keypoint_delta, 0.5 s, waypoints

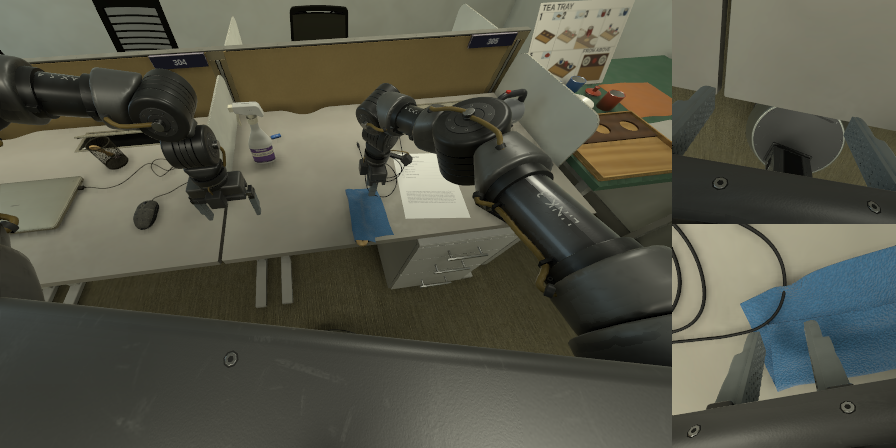R 114 602 508, 0 100 0, 9 0 -100, 34. L -260 505 344, 0 100 0, 99 0 14, 110. Base. Camera 646, 0 85 52, 100 0 0

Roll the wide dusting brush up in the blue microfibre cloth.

R516484452498500516501500485 L501500500495501500504500501 B500500500
